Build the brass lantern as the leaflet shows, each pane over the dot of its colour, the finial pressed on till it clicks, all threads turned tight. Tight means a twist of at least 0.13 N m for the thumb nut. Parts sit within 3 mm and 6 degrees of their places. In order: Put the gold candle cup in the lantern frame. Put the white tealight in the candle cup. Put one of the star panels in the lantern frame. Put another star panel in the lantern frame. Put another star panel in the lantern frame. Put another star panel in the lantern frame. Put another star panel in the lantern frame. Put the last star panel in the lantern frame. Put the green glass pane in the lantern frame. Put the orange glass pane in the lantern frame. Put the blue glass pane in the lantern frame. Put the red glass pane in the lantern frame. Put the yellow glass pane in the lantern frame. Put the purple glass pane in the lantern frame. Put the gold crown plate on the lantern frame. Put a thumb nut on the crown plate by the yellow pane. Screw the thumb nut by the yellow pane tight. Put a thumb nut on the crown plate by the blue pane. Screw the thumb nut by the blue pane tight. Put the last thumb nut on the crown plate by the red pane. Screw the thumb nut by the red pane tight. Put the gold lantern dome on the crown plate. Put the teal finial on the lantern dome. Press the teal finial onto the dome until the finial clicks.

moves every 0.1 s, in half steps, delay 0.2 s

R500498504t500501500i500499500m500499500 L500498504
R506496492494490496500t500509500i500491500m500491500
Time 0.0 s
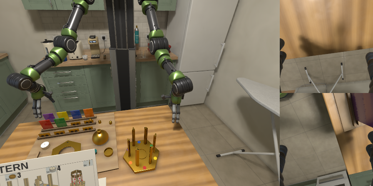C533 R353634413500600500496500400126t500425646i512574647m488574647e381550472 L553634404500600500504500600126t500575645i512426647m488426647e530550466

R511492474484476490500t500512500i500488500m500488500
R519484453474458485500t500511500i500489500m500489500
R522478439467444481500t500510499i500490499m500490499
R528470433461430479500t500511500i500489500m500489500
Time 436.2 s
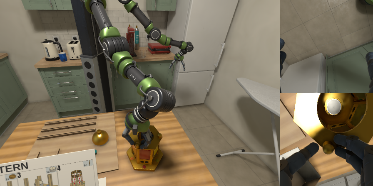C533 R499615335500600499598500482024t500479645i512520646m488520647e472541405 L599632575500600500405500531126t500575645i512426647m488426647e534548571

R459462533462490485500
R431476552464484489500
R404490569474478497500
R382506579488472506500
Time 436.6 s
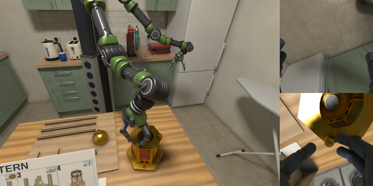C533 R497610336506599487599492485034t500474645i512525647m488525647e466552415 L599632575500600500405500531126t500575645i512426647m488426647e533548571

R372520585502470514500
R368530585516470518500
R370538585526470517500
R370546583532472517500
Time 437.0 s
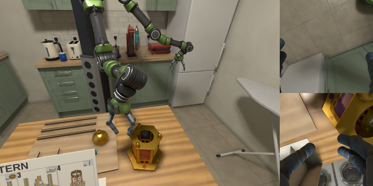C533 R478610349508597479600492501036t500473645i512526647m488526647e450568438 L599632576500600500405500531126t500575645i512426647m488426647e534548571

R372554583530476513500
R384558575524480509500
R408560560514486506500
R437552544506490502500
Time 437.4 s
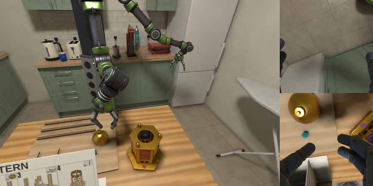C533 R460616360502600494599499514036t500473645i512526647m488526647e443571446 L599632575500600500405500531126t500575645i512426647m488426647e534548571

R465534525
hold
hold
hold
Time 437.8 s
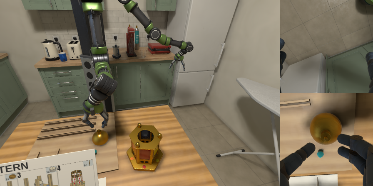C533 R447625369501600500598499521036t500473645i512526647m488526647e438573455 L599632576500600500405500531126t500575645i512426647m488426647e534548571

hold
hold
hold
R498500500
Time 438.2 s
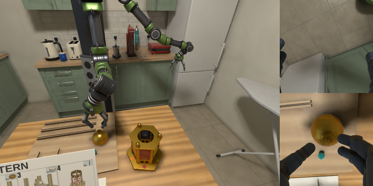C533 R447625369500600500598500521036t500473645i512526647m488526647e438573455 L599632576500600500405500531126t500575645i512426647m488426647e534548571

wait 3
R498522496
R498544494
R498558494
R500556498500500500500
